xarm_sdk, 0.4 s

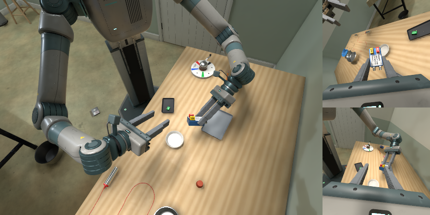R 599 -84 272, -34 81 -49, 90 42 8, 60. L 620 94 131, 12 -81 -57, -78 28 -57, 44. Camera 892 -165 819, -51 17 -84, 45 89 -9
right.set_servo_cartesian([599.5, -84.4, 271.8, 170.6, -60.4, 123.4])
right.set_gripper_position(396)
left.set_servo_cartesian([620.2, 94.1, 130.9, -135.0, -36.7, -140.5])
left.set_gripper_position(293)

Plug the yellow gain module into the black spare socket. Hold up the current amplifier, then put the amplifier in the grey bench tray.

right.set_servo_cartesian([599.3, -84.2, 271.7, 170.6, -60.4, 123.4])
left.set_servo_cartesian([623.2, 134.3, 119.7, -149.7, -42.0, -113.9])
left.set_gripper_position(227)
